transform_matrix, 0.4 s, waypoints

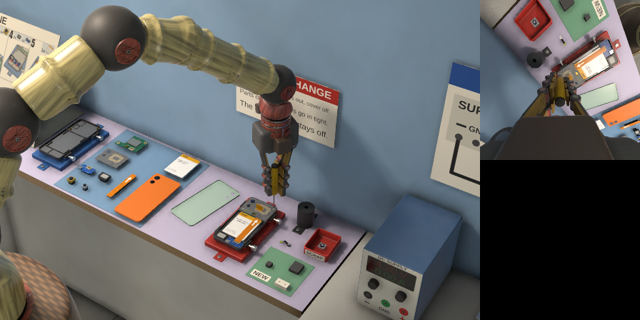R 686 -189 102, 2 0 -100, -88 47 -1, 14. Camera -438 -1000 1280, 61 49 -62, 63 -78 0
matrix: -0.467 -0.884 0.016 0.686 -0.884 0.467 0.002 -0.189 -0.009 -0.013 -1.000 0.102; gripper: 0.014

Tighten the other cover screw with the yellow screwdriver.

matrix: -0.652 -0.758 0.015 0.686 -0.758 0.652 0.005 -0.189 -0.014 -0.008 -1.000 0.104; gripper: 0.000
